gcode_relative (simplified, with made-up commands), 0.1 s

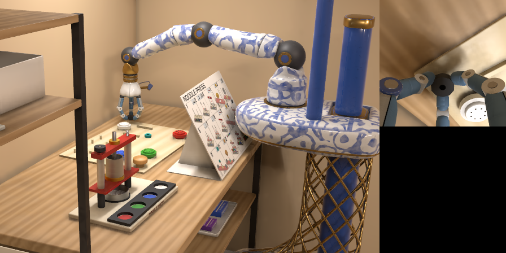R 700 -42 38, 0 0 -100, -37 93 0, 25, tips 0 -20 146, 18 10 146, -18 10 146. Base. Camera -248 1962 725, 31 -90 -31, -94 -33 3

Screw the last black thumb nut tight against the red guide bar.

G91 G1 X-2.2 Y1.2 Z18.2 A0.0 B0.0 C0.0 S10.3
